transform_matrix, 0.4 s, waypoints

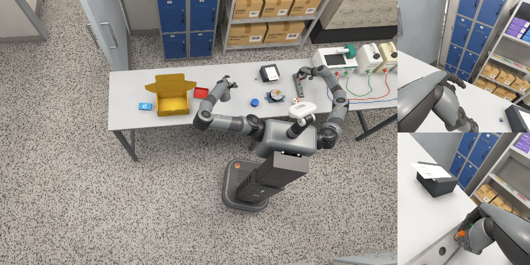R 734 -186 949, -6 7 -100, 77 63 0, 0, tips 15 34 123, 24 56 124, 6 44 71, -13 40 64. L 490 344 1099, 55 -59 -59, -67 -74 11, 53, tips 17 1 123, 28 -93 125, 6 -44 75, -13 -40 67. Base. Camera -555 451 2639, 38 3 -93, 17 -98 3
right matrix: -0.630 0.774 -0.060 0.734 0.771 0.633 0.070 -0.186 0.092 -0.002 -0.996 0.949; gripper: 0.000; thumb: 0.015 0.034 0.123; index: 0.024 0.056 0.124; middle: 0.006 0.044 0.071; ring: -0.013 0.040 0.064
left matrix: 0.501 -0.668 0.550 0.490 -0.337 -0.736 -0.587 0.344 0.797 0.109 -0.594 1.099; gripper: 0.053; thumb: 0.017 0.001 0.123; index: 0.028 -0.093 0.125; middle: 0.006 -0.044 0.075; ring: -0.013 -0.040 0.067
base: 0.000 0.000 0.000

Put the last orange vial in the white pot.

right matrix: -0.630 0.774 -0.060 0.734 0.771 0.633 0.070 -0.186 0.092 -0.002 -0.996 0.951; thumb: 0.019 0.052 0.116; index: 0.023 0.038 0.116; middle: 0.006 0.044 0.067; ring: -0.013 0.040 0.059
left matrix: 0.501 -0.668 0.550 0.490 -0.337 -0.736 -0.587 0.344 0.797 0.108 -0.594 1.099; thumb: 0.016 0.001 0.123; middle: 0.006 -0.044 0.074; ring: -0.013 -0.041 0.067
